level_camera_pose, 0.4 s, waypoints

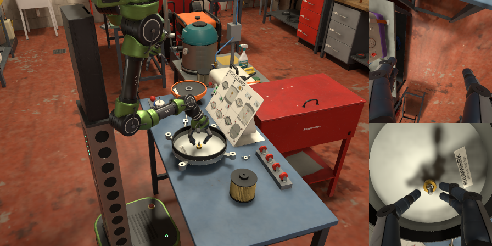R 58 1012 1367, -3 100 0, -100 -3 6, 36, tips 0 -28 145, 12 25 147, -12 25 147. L -210 945 2175, 6 99 15, -89 12 -45, 126, tips 0 75 145, 12 -74 147, -12 -74 147. Base. Camera 1099, -1 55 84, 100 2 0
R515753592497600500400497506036t500500500i500500500m500500500 L448736794506599515411512455126t500500500i500500500m500500500 B500500500

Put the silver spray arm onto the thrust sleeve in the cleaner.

R510740611497600500400497506046t500496501i500506500m500506500 L447736794
